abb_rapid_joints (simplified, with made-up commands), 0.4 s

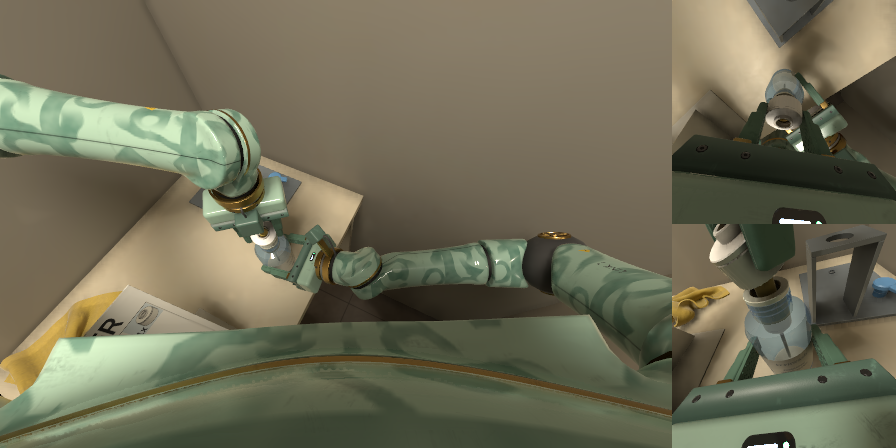R joints 43 24 -96 105 -15 -28 72, 324 118 63, 36 86 -37, 92 -39 0, 68. L joints 93 36 -104 129 108 -95 135, 324 121 167, 0 0 -100, 20 -98 0, 45. Torso joints 389. Base. Camera 113 -3 587, 47 -2 -88, -4 -100 0
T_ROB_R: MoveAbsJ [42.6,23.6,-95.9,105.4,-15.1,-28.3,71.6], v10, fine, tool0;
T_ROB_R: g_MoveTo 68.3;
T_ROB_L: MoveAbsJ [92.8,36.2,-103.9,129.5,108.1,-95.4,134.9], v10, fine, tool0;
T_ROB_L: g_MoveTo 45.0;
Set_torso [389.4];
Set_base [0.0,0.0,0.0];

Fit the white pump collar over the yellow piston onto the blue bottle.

T_ROB_R: MoveAbsJ [42.6,23.6,-95.9,105.3,-15.1,-28.3,71.7], v10, fine, tool0;
T_ROB_R: g_MoveTo 62.2;
T_ROB_L: MoveAbsJ [92.5,36.4,-103.8,128.4,108.0,-95.3,133.7], v20, fine, tool0;
T_ROB_L: g_MoveTo 38.1;
Set_base [0.0,0.1,0.0];
